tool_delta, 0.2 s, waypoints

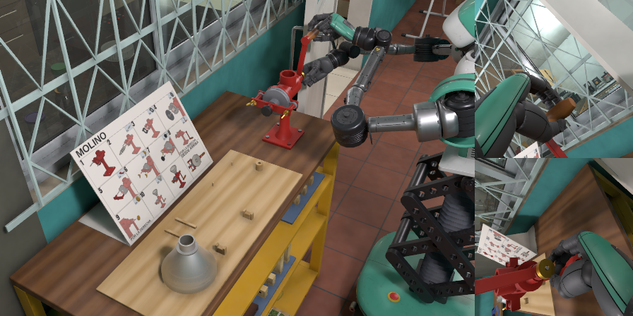R 220 844 1518, -50 2 -87, -71 56 43, 5, tips 6 37 122, 21 65 126, 6 49 120, -10 43 56, -22 42 51. L 252 685 1537, -80 51 30, 44 85 -28, 22, tips 16 -27 124, 24 -64 125, 7 -64 125, -10 -43 56, -22 -42 51. Base. Camera 1024, 0 62 79, 100 0 0

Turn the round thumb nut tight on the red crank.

R509498499500501498502t503499500i500501500m500502500r500500500l500500500 L500500501500500500485t501472490i497516494m499513495r500501500l501501501
